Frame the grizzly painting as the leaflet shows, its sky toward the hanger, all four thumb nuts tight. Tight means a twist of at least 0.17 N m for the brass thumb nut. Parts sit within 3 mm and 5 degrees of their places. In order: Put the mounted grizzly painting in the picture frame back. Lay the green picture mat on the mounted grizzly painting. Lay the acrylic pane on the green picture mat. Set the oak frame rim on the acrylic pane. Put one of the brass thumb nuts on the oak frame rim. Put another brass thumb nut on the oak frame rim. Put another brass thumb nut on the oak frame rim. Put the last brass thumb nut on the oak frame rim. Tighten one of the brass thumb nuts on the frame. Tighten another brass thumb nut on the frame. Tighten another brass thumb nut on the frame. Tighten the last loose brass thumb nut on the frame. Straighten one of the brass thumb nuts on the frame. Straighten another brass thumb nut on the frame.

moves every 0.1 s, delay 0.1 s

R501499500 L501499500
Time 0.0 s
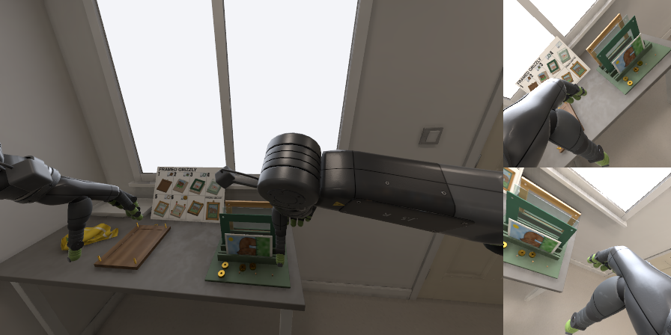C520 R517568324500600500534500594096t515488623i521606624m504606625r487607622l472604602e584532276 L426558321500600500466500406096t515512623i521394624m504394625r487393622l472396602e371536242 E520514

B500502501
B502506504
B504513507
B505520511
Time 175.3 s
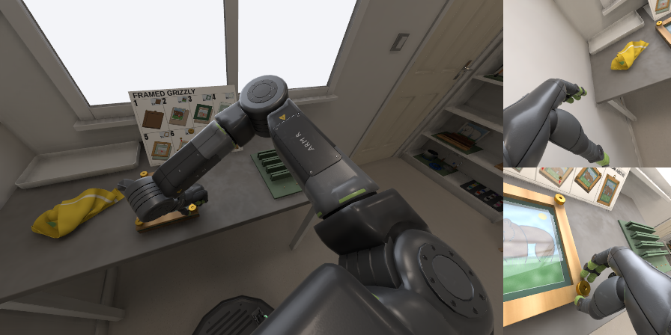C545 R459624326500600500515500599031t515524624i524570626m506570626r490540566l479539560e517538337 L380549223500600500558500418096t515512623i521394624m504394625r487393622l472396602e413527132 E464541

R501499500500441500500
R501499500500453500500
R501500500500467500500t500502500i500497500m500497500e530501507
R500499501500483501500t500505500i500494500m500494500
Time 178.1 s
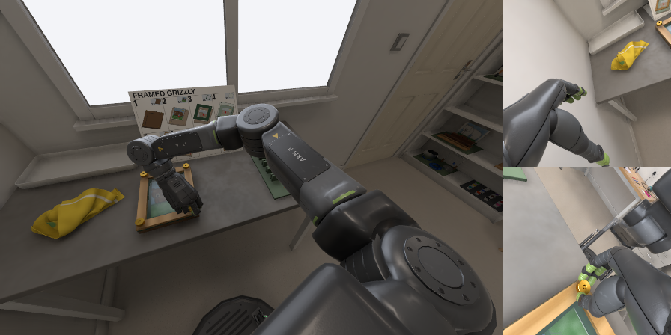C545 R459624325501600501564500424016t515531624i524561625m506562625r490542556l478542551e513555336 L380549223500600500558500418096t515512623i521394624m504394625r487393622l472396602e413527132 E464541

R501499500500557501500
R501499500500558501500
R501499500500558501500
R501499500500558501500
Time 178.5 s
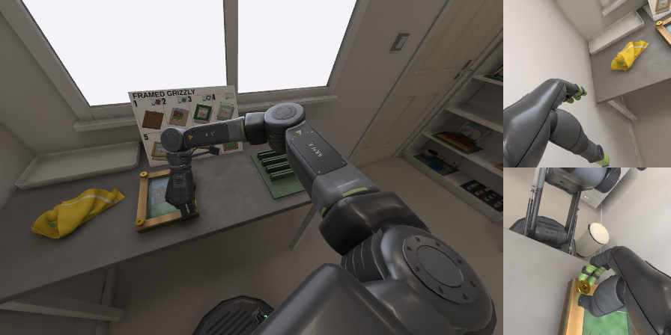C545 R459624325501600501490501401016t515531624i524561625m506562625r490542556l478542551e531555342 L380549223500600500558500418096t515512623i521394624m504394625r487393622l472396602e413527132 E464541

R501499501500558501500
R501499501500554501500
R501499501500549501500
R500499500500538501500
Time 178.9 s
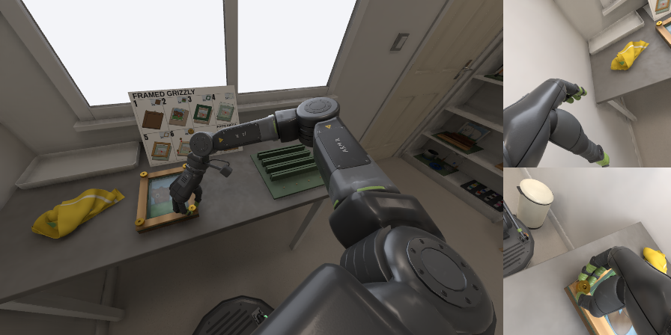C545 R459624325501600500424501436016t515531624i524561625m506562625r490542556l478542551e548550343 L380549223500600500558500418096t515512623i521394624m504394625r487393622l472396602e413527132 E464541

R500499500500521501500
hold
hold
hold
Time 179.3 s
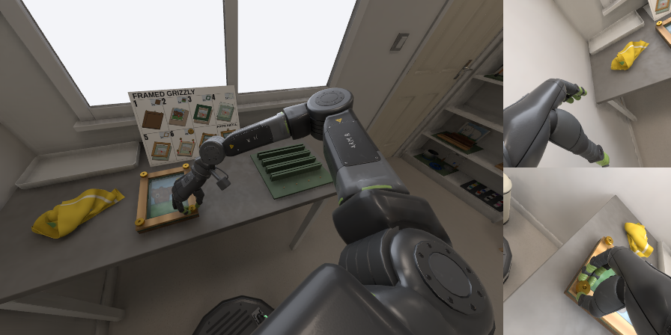C545 R459624325500600500413500451016t515531624i524561625m506562625r490542556l478542551e550547343 L380549223500600500558500418096t515512623i521394624m504394625r487393622l472396602e413527132 E464541

Rt502510497i498495498m500496498r500501500
Rt501504499i499498499m500498499
Rt500499500i500501500m500501500r500499500
Rt500499500m500501500r500499500
Rt500499500i500502500m500502500
Rt500498500i500502500m500503500
Rt500495500i500506500m500506500r500500501l500500501
Ri500506500r500500503l500498504
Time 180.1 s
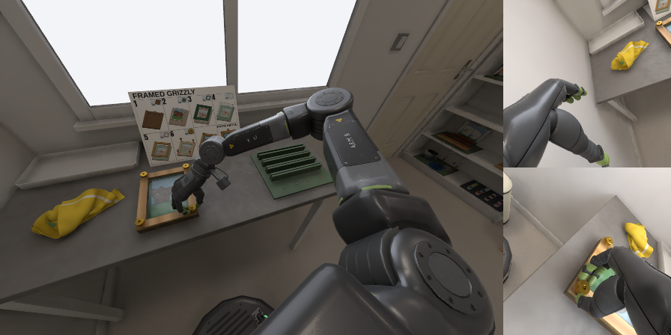C545 R459624325500600500413500451023t514527624i524564625m506565625r490542556l478542551e550546343 L380549223500600500558500418096t515512623i521394624m504394625r487393622l472396602e413527132 E464541

Rt501498500r500499503l500499503
Rr500499506l500499504
R501499500500498500500r500499505l500500503
R501500500500481500500m501500500r500500504l500500503e496522502
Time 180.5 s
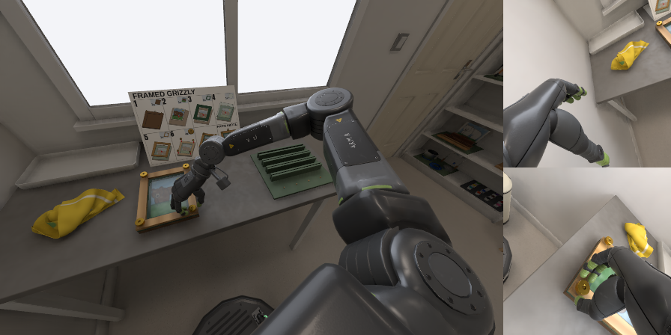C545 R459624325500600500413500450031t515524624i524570625m506570625r490540562l478540555e550547343 L380549223500600500558500418096t515512623i521394624m504394625r487393622l472396602e413527132 E464541

R500500501500462499500r500500502l501500502
R500500501499449499500r500500502
R499498501499445500500r500500502l501500501
R500500500500444500500
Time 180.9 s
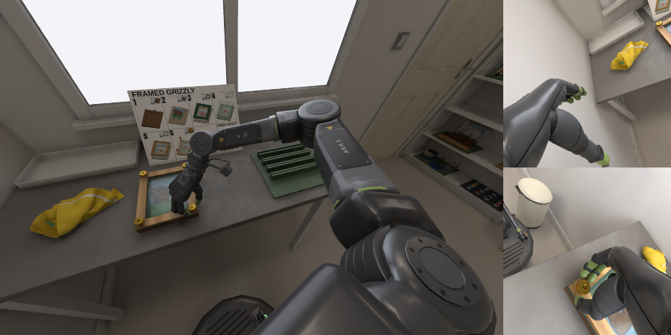C545 R459623325500600500451500413030t515524624i524570625m507569625r490540565l478540558e540556343 L380548223500600500558500418096t515512623i521394624m504394625r487393622l472396602e413527132 E464541

R500499500500444500500l500499501
R501499500500444500500e448499488
R501499500500444500500
R501499500501444499500l501499501
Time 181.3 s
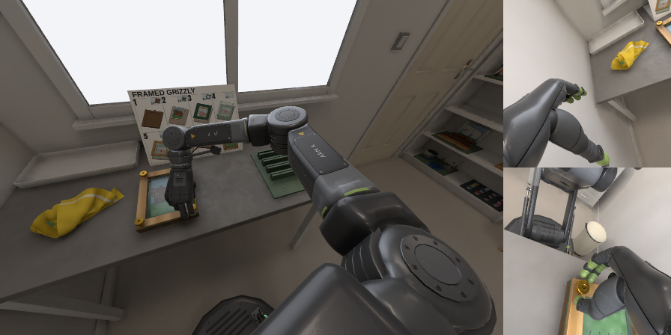C545 R459624325499600499526500403030t515524624i524570625m507569625r490540566l478539559e520557339 L380548223500600500558500418096t515512623i521394624m504394625r487393622l472396602e413527132 E464541

R501500501501444499500
R501499501501444500500e467490485
R501499501501445500500
R501499501502444500500
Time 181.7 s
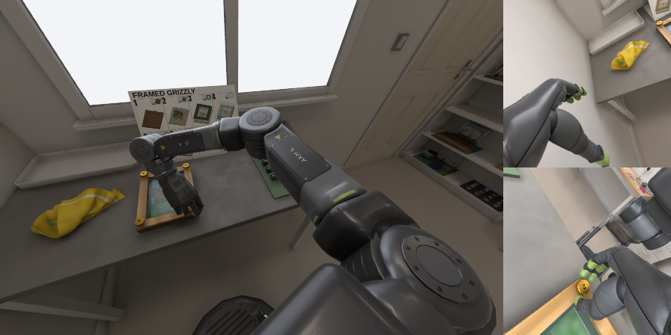C545 R459624325499600499587500450030t515524624i524570625m507569625r490540566l479539560e508554334 L380549223500600500558500418096t515512623i521394624m504394625r487393622l472396602e413527132 E464541

R501500501502444500500
R501499501501444500500
R501499500500445499500
R501499500500444499500
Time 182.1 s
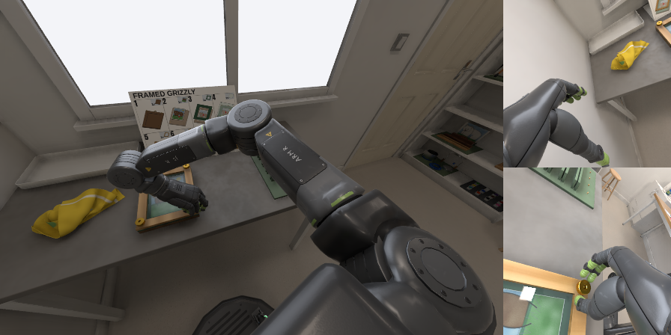C545 R459624326500600500597500525030t515524624i524570625m507569625r490540566l479539560e505549333 L380549223500600500558500418096t515512623i521394624m504394625r487393622l472396602e413527132 E464541

R500499500500445500500e509479503
R501499500500455500500
R501499500500469500500
R501499500500483500500
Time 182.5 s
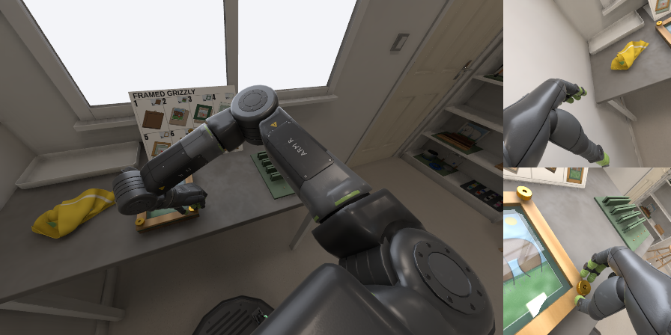C545 R459624325500600500558500581030t515524624i524570625m507569625r490540566l479539560e509543334 L380549223500600500558500418096t515512623i521394624m504394625r487393622l472396602e413527132 E464541

hold
hold
R501499501500500500500
hold
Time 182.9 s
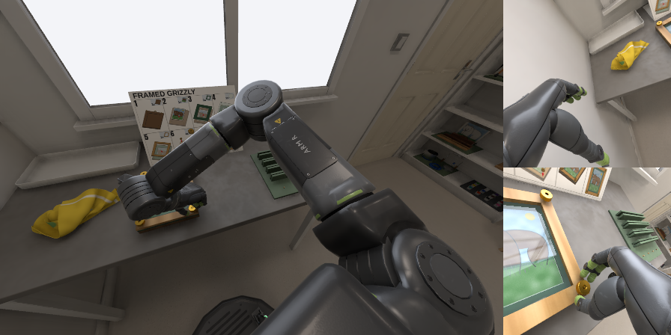C545 R459624325500600500550500587030t515524624i524570625m507569625r490540566l479539560e510542334 L380549223500600500558500418096t515512623i521394624m504394625r487393622l472396602e413527132 E464541

hold
R501500500
hold
hold
R500500501
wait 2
R501500500
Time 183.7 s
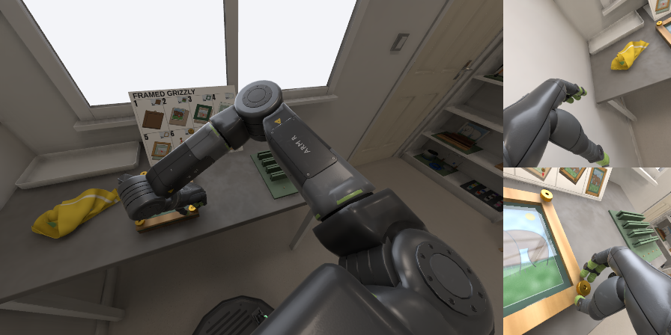C545 R459624325500600500550500587030t515524624i524570625m507569625r490540566l479539560e509542334 L380549223500600500558500418096t515512623i521394624m504394625r487393622l472396602e413527132 E464541

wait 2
R502499501
R503499502
hold
R500499502t500501500i500498500m500498500
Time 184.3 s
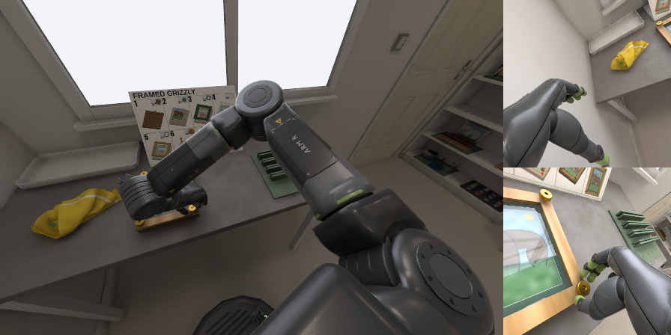C545 R460624326500600500550500587030t515524624i524570625m507569625r490540566l479539560e510542334 L380549223500600500558500418096t515512623i521394624m504394625r487393622l472396602e413527132 E464541

Rt500503500i500496500m500495500
hold
Rt500503500i499496500m500495500
Rt500498500i500496500m500495500
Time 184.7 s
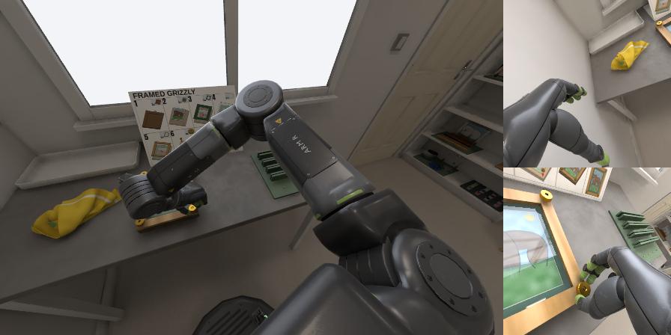C545 R459624326500600500550500587024t515526624i524566625m507564625r490540566l479539560e510542334 L380549223500600500558500418096t515512623i521394624m504394625r487393622l472396602e413527132 E464541

Ri500496500m500495500
Ri500496500m500495500
Ri500496500m499500500
Ri500496500
Ri500495500
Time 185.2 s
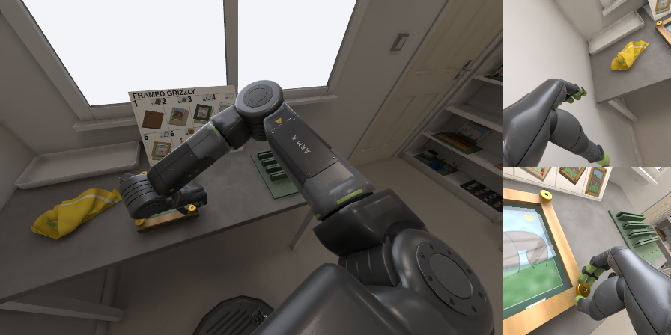C545 R459624326500600500550500587022t515524624i524560625m506561626r490540566l479539560e510542334 L380549223500600500558500418096t515512623i521394624m504394625r487393622l472396602e413527132 E464541

Rt500504500i499498499m500497499
Rt501515497i498494497m500492497r500500498l500501498
Rt502524493i498489495m500488495r500500497l500500497
Rt502518495i498491497m500491496l501500497
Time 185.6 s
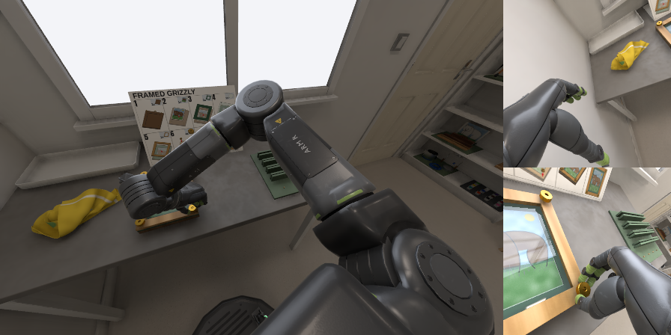C545 R459624326500600500550500587017t515527624i524559625m506559625r490540564l479539558e510542334 L380549223500600500558500418096t515512623i521394624m504394625r487393622l472396602e413527132 E464541

Rt502518495i498490497m500490496r500500497l501501497
Rr500500497l501501497
Rm499490496r500500497
Rr500500497l500500498
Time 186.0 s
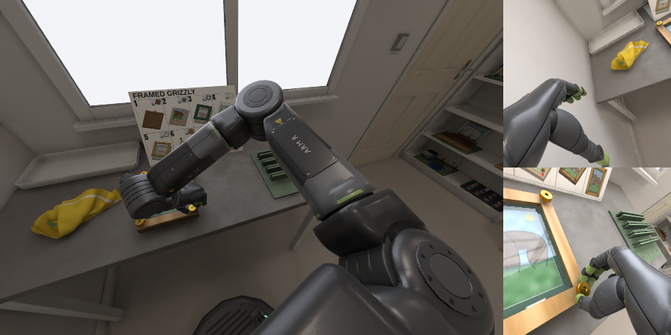C545 R459624326501600500550500587017t515527624i524558625m507559625r490540561l479540554e510542334 L380549223500600500558500418096t515512623i521394624m504394625r487393622l472396602e413527132 E464541

R501499500
Rr500501497l500500498
hold
hold
R501499500500514501500r500501499l500501499
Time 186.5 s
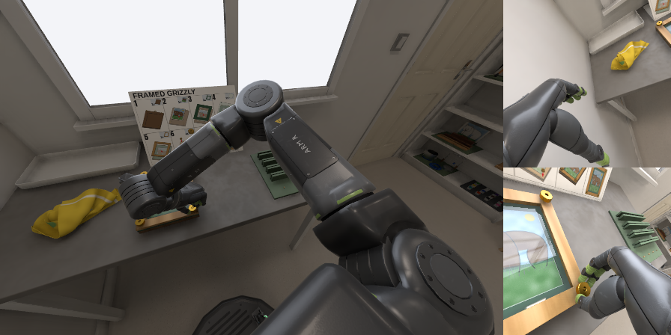C545 R459624326500600500550500587017t515527624i524558625m506559625r490541557l479540552e510542334 L380549223500600500558500418096t515512623i521394624m504394625r487393622l472396602e413527132 E464541

R501499500500528501500
R501499500500536500500
R501499500500536500500r499501499l500501499
R500499500500532500500
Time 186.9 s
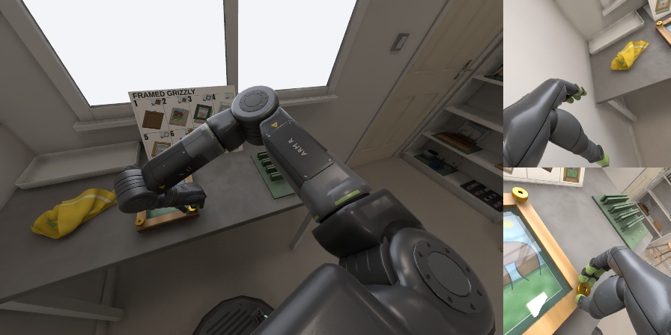C545 R460624326500600500578500563017t514527624i524558625m506559625r490542557l478541551e506547333 L380549223500600500558500418096t515512623i521394624m504394625r487393622l472396602e413527132 E464541

R500499500500528500500
R500499500500517500500
R501499500500507500500i499493497m500489495r500501500
Rt504518495
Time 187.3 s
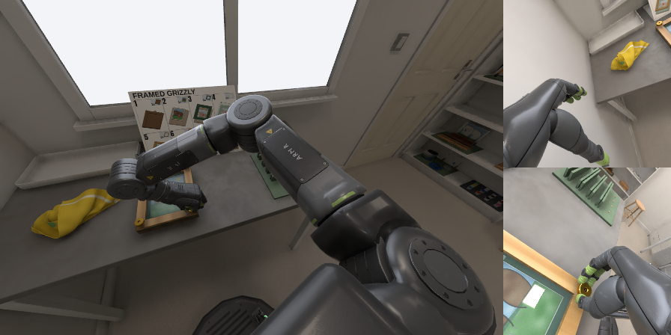C545 R459624326500600500594499535015t514528624i523556625m506560625r490542556l478542550e505549332 L380549223500600500558500418096t515512623i521394624m504394625r487393622l472396602e413527132 E464541

Rt504521494i499492497m499487494
Rt505524492i498491497m499486493
R501499500500512501500t505526490i498490496m499485492
R501499500500534501500t504526491e495497497
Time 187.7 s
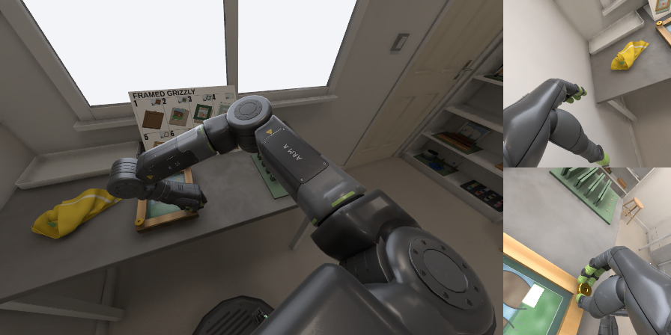C545 R460624326500600500594500534015t515528624i524556625m506560625r490543556l478542550e505550332 L380549223500600500558500418096t515512623i521394624m504394625r487393622l472396602e413527132 E464541

R501499500500539500500t504525491m499484492
R500498500500524500500i497491496
hold
hold
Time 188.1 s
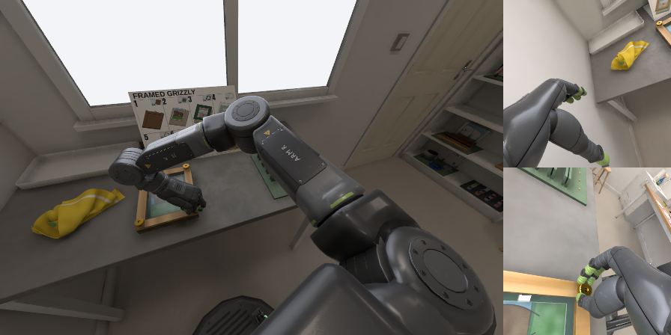C545 R460624326500600500600500494014t514529624i524555624m508561626r490543556l478542550e504550332 L380549223500600500558500418096t515512623i521394624m504394625r487393622l472396602e413527132 E464541

hold
R500499501500523500500
R500499501500542500500
R501499501500536500500t506525491m497482491
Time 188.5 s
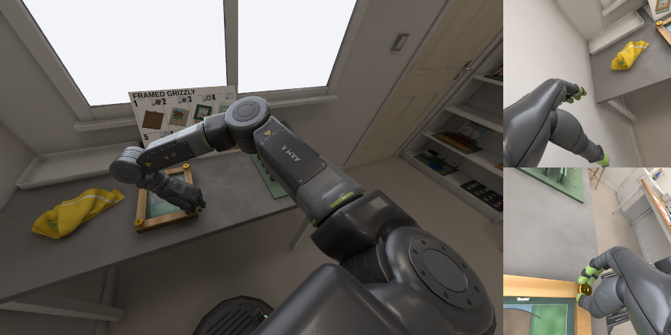C545 R459624326500600500597500475014t513529624i523555624m508561626r490543556l478542550e506552333 L380549223500600500558500418096t515512623i521394624m504394625r487393622l472396602e413527132 E464541

hold
Rt508524491i499493497
hold
Rt506525491i498491497m501479490
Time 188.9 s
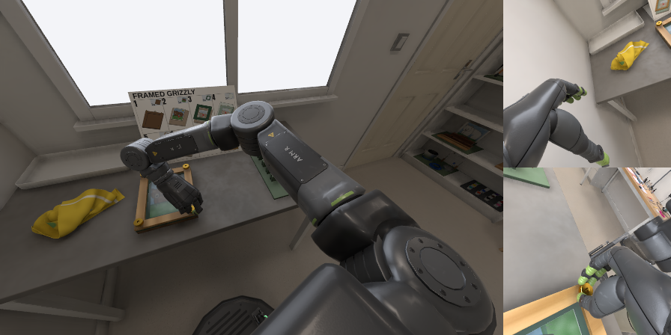C545 R460624326501600500589500454013t515530623i523554624m504561626r490543556l478542550e507553334 L380549223500600500558500418096t515512623i521394624m504394625r487393622l472396602e413527132 E464540

Rt502513497i499496499m501489496
Rt498499500i500501500m499500500
Rt499498500i500502500m499501500
Rt499498500i500502500m500501500
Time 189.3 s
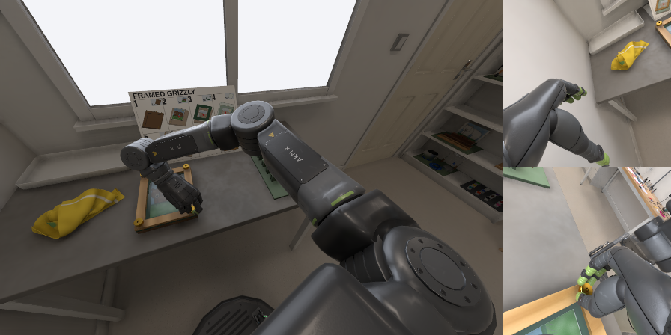C545 R460624326501600500589500454015t515529624i524555624m504563626r490543556l478542550e507553334 L380549223500600500558500418096t515512623i521394624m504394625r487393622l472396602e413527132 E464541

Rt500498500i500503500m500501499
Rt500497500i500503500m500502499
Rt500495500i500512500m500507499r500498503l500499503
Rt500497501i500514501m502506500r500497504
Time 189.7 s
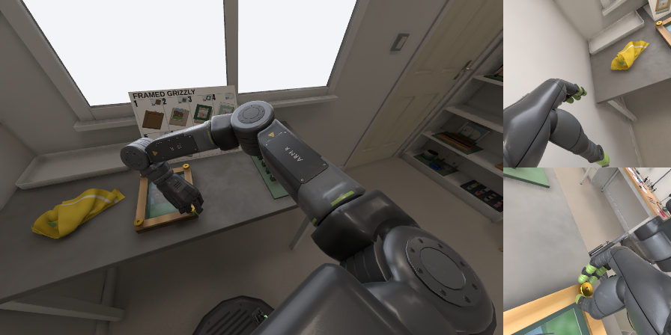C545 R459624326500600500589500454023t514525624i524561624m504566625r490543557l478541551e507553334 L380549223500600500558500418096t515512623i521394624m504394625r487393622l472396602e413527132 E464541

Ri500509501m502504500r500498507l501498506
Rl500499503
R500499499t501500500m501500500r500500504
R499499497l500500502
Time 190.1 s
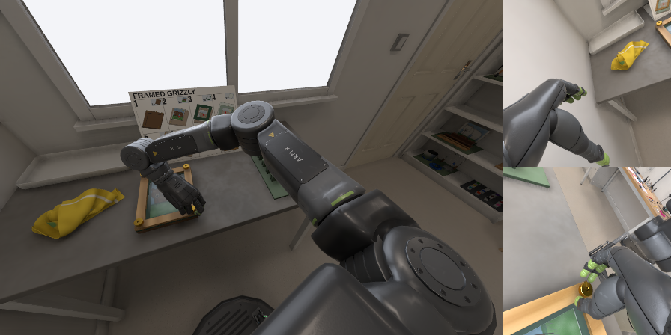C545 R459624326500600500589500454032t514524625i524570625m506570626r490540564l478540556e507553334 L380549223500600500558500418096t515512623i521394624m504394625r487393622l472396602e413527132 E464541

R499500496500492500500r500500502
R500500497500478500500
R501499499500466500500l501500502
R500498500500462500500
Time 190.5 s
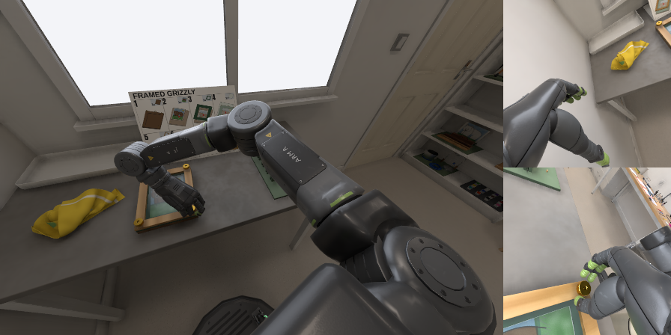C545 R459624325500600500598500479032t515524624i524570625m506570626r490540566l478540558e505551332 L380549223500600500558500418096t515512623i521394624m504394625r487393622l472396602e413527132 E464541

R501499501500465500500e495488496
R501500501500471500500
R501499501500480500500t500505500i500496500m500494500
hold
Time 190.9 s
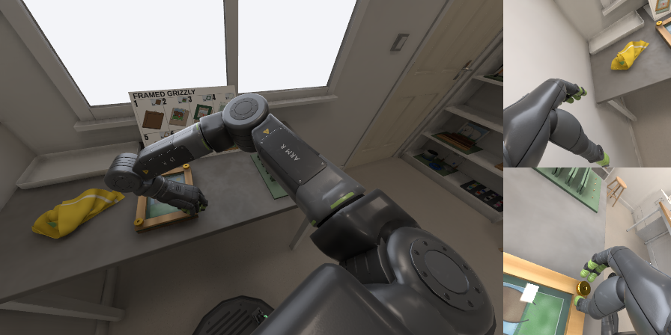C545 R459624325500600500598500520029t515525624i524569625m506569626r490540566l479540559e503548331 L380549223500600500558500418096t515512623i521394624m504394625r487393622l472396602e413527132 E464541

R500499501500498500500t500505500i500495500m500494500
Rt500502500i500495500m500494500
Rt500499500i500495500m500494500
Ri500495500m500499499
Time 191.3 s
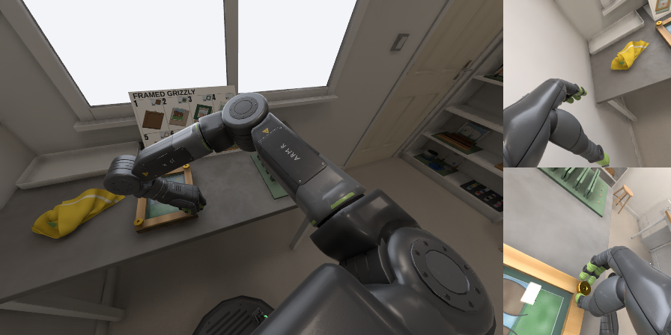C545 R459624325500600500598499522020t515528625i524563625m506563626r490540566l479540559e503547331 L380549223500600500558500418096t515512623i521394624m504394625r487393622l472396602e413527132 E464541

Ri500495500
Ri500495500
Rt500502500i500499500m500498500
Rt501511497i499496498m500494498r500500499l500500499
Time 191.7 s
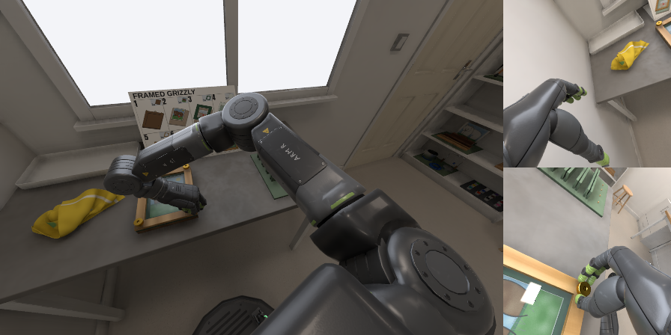C545 R459624325500600500598500522018t515528624i524559626m506563626r490540566l479540559e503547331 L380549223500600500558500418096t515512623i521394624m504394625r487393622l472396602e413527132 E464541

Rt501515496i499494497m500492497r500500497l500500497
R501499500500504500500t501517495i498492497m499491496
R501499500500522501500t502519494i498491496m499490495r500500497l501500498
R501499500500541501500i498491497m499490496r500500497l501501498
R501499500500543500500l501501498
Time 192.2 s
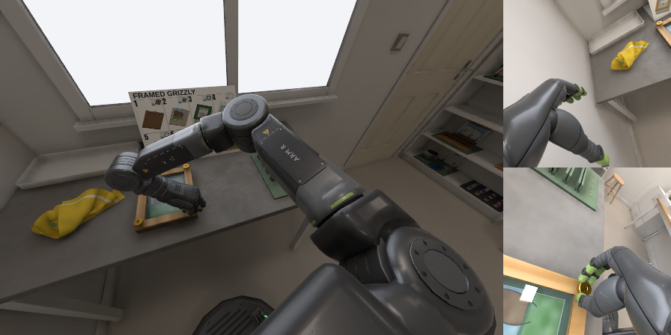C545 R459624325500600500600500494015t512530624i524558624m506563625r490540562l479540556e504550332 L380549223500600500558500418096t515512623i521394624m504394625r487393622l472396602e413527132 E464541

R501499500500533500500t506520494m500488495r500500497l500500498
R501499500500518500500t510522493i498492497m500486494l500500498
Rt511525491i498491496m500485493r500501497l500500498
R501499500t512526490i498490496m499484493l500501498
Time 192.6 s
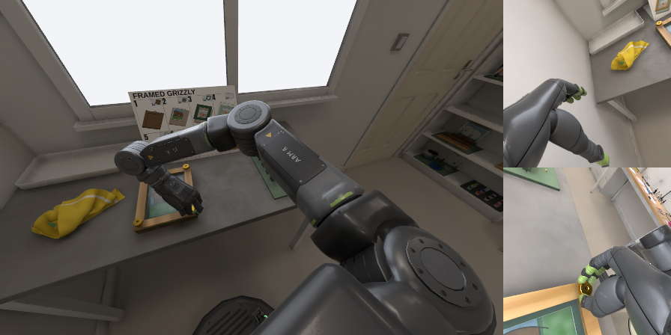C545 R459624325500600500593500464014t509530623i524556624m507563625r490540559l479540553e505552333 L380549223500600500558500418096t515512623i521394624m504394625r487393622l472396602e413527132 E464541

Rt513526490r500501498l500501498
Rr500501498
Rt507513496i498495498m500492496r500501500
Rt499500500i499500500m501500500r500500501l500499501
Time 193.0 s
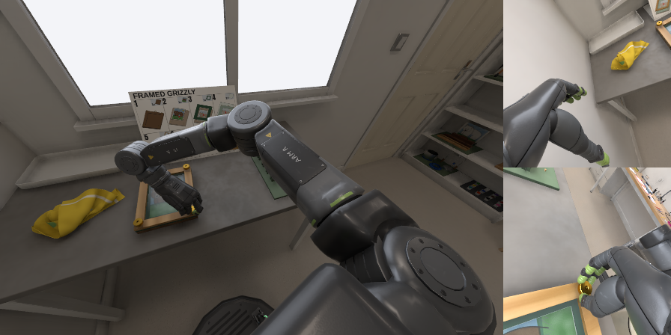C545 R459624325500600500593500464014t509531623i524556624m506563625r490542556l478541551e505552333 L380549223500600500558500418096t515512623i521394624m504394625r487393622l472396602e413527132 E464541

Rt500499500i500501500m500501500
Rt500499500i500502500m500501500
Rt501499500i500502500m500502500
Rt501498500i500503500m500502500
Rt504494500i500511500m500506499r500500502l501500502
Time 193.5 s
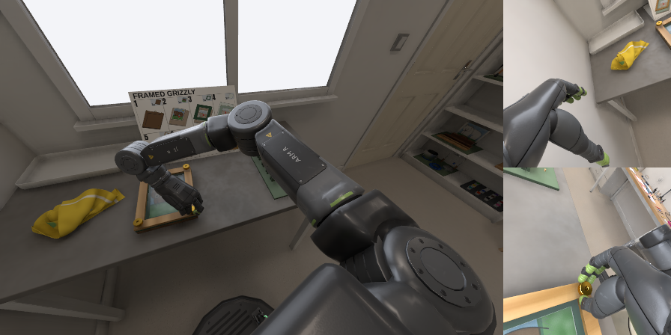C545 R459624325500600500593500464020t508528623i524560625m507566626r490541558l478540552e506552333 L380549223500600500558500418096t515512623i521394624m504394625r487393622l472396602e413527132 E464541

Rt505494501i500512501m500504500r500500504l500500502
R501499500t505498501i499508501r500499503l501499505
Rr500500502
Ri500499500r500500502l500500503
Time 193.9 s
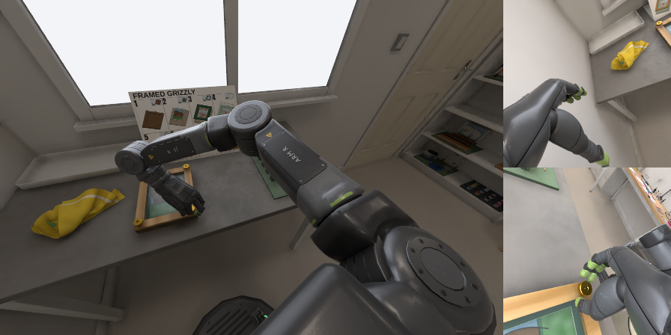C545 R459624325500600500593500464032t514523624i524571626m507570626r490541561l479539557e506552333 L380549223500600500558500418096t515512623i521394624m504394625r487393622l472396602e413527132 E464541

Rr500500502l500500502
Rt501500500r500500502l500500502
Rr500500502
Rr500500502
hold
R501500498r500499501
R502500497500497500500
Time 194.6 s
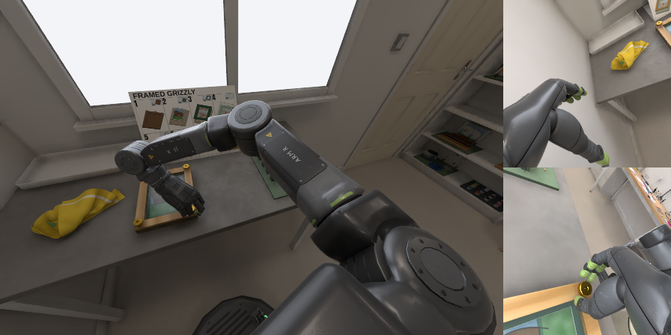C545 R459624325500600500593500464031t515524624i524570626m507570626r490541565l479539559e506552333 L380549223500600500558500418096t515512623i521394624m504394625r487393622l472396602e413527132 E464541

R502500498500481500500
R501499500500462500500
R500499500500451500500
R501499500500451500500e495484496
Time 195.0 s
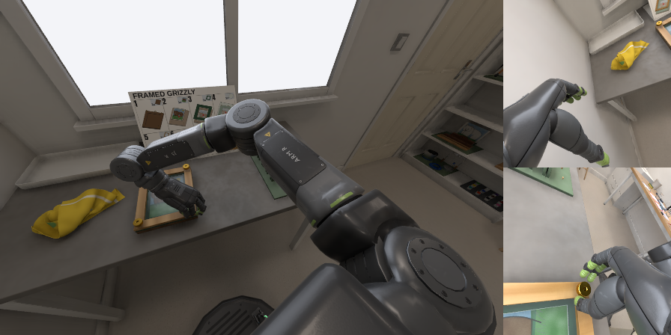C545 R459624324500600500600500497031t515524624i524570626m507570626r490540566l479539559e504550332 L380549223500600500558500418096t515512623i521394624m504394625r487393622l472396602e413527132 E464540

R501499501500460500500
R501499501500472500500t500503500i500497500m500496500
R501499501500485500500t500505500i500494500m500494500
Rt500505500m500494500
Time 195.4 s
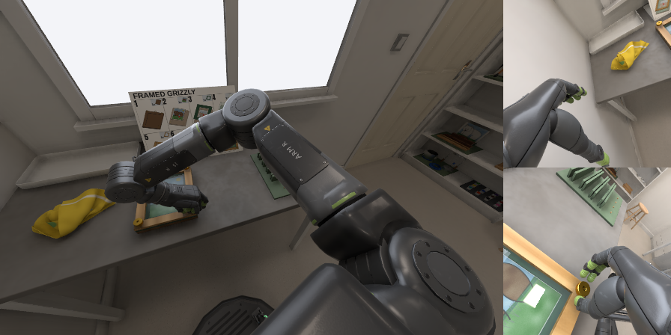C545 R459624325500600500589500546028t515525624i524568626m507568626r490540566l479539559e504545331 L380549223500600500558500418096t515512623i521394624m504394625r487393622l472396602e413527132 E464541

Rt500500499i500494500m500494500
Rt500499500i500494500m500494500
Ri500494500m500494500
Ri500494500m500494500
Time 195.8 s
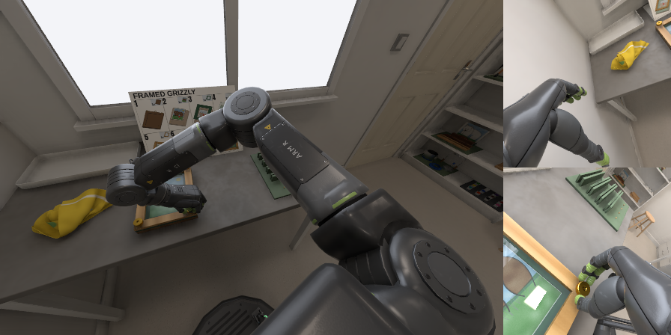C545 R459624325500600500588500548021t515525624i524560626m507561626r490540566l479539559e504545331 L380549223500600500558500418096t515512623i521394624m504394625r487393622l472396602e413527132 E464541

Rt501506499i499497499m499497498
Rt502518495i498493497m499493496r500501498l500500498
Rt503528491i497489495m499489494r500500497
Rt503529489i497486494m499487493l501500497
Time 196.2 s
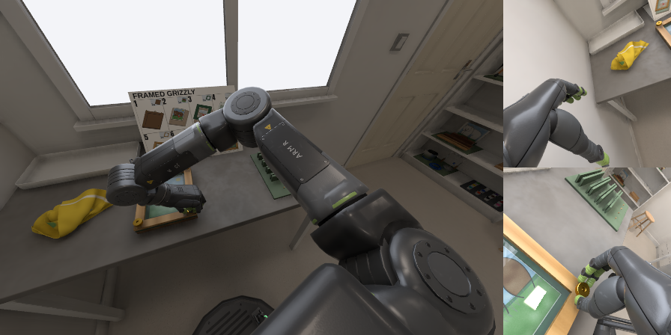C545 R459624325500600500588500548017t515527624i524559626m506559625r490540565l478540558e504545331 L380549223500600500558500418096t515512623i521394624m504394625r487393622l472396602e413527132 E464541

Rt503529490i497485494m499486493r500500497
Rr500500497l501501498
Rr500500497l500500498
Rr500500497l500500498
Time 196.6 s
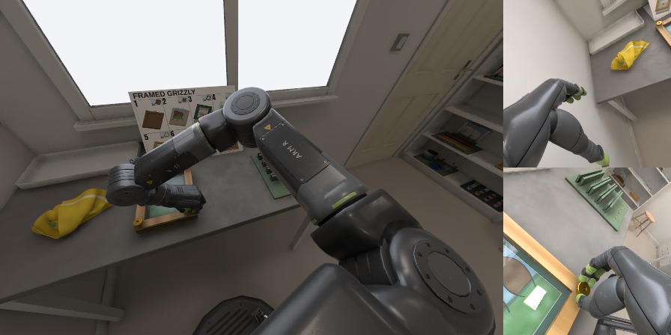C545 R459624325500600500588500548016t514528624i524558625m505558625r491540561l479540555e504545331 L380549223500600500558500418096t515512623i521394624m504394625r487393622l472396602e413527132 E464541

hold
R501499500500512500500r499501498l500501498
R501499500500533500500
R501499500500544500500
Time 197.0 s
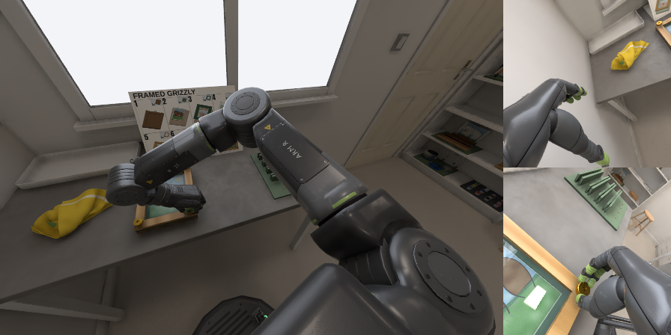C545 R459624325500600500592500538016t512528624i524558625m505558625r490540558l479540553e503547331 L380549223500600500558500418096t515512623i521394624m504394625r487393622l472396602e413527132 E464541

R501499500499540500500t507528489r500501498l500501498
R501499499500526500500t507525491i498490496m500485493
R501499499500512500500t507521494i499494498m500486494r500501499
Rt509524492i499493497m499484493r500502499
